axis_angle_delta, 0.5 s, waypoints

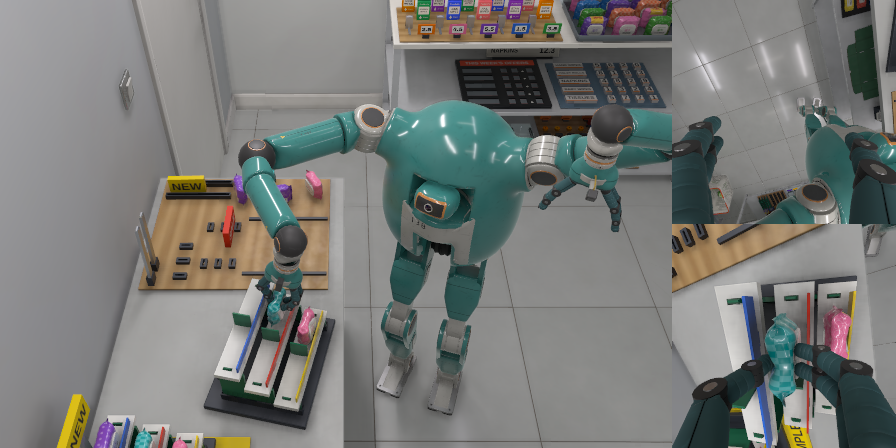R 505 -295 199, 3 -20 -98, -14 97 -20, 19, tips 0 -18 145, 12 18 146, -12 18 146. L 279 323 522, 0 0 -100, 0 -100 0, 126, tips 0 75 145, 12 -74 147, -12 -74 147. Base. Camera 1383 233 1543, -63 -27 -73, -37 93 -1

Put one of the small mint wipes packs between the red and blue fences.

right position: -0.1 0.2 -2.3; gripper: 1.6; thumb: 0.0 0.2 0.0; index: 0.0 -0.1 0.0; middle: 0.0 -0.1 0.0
left position: 0.1 -0.1 0.0; rotation: 0.69 0.13 0.71 0.2
base: 0.0 0.0 0.0
